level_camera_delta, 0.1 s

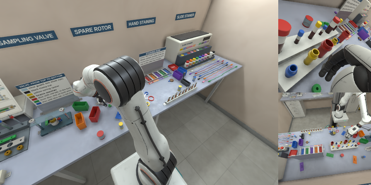R -239 650 545, 0 100 0, 62 0 78, 43, tips 22 34 176, 34 98 178, 9 99 178, -14 57 94, -31 55 85. Base. Head -32 45. Camera 702, 0 70 71, 100 0 0

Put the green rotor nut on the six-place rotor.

R500506499500500500499t500500500i500499500m500500500r500500499l500500500 B500500500
